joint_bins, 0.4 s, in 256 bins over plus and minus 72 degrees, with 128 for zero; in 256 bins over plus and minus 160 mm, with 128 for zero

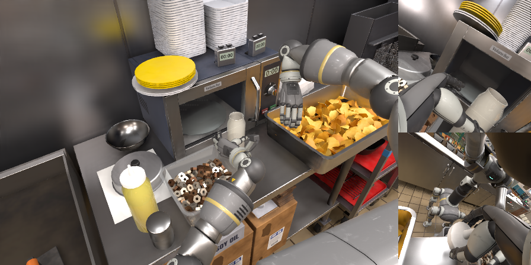R joints 134 38 -131 50 146 -116 -135, 608 -340 239, 0 0 -100, -81 58 0, 49, tips 13 9 105, 19 70 105, 4 70 105, -11 64 102, -24 65 92. L joints 74 -2 -65 84 -13 -68 143, 717 -187 168, 61 -73 -29, -77 -64 0, 81, tips 13 8 104, 18 -87 105, 4 -87 106, -10 -87 102, -23 -85 87. Torso joints 212. Camera 179 210 741, 69 -35 -64, -50 -86 -7

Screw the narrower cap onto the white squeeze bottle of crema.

128 128 128 128 128 128 128 107 128 128 128 128 128 128 128 128 128 128 127 128 128 128 128 137 123 119 111 132 134 139 253 128 126 128 128 129 128 128 129 128 128 129 128 128 131 130 128
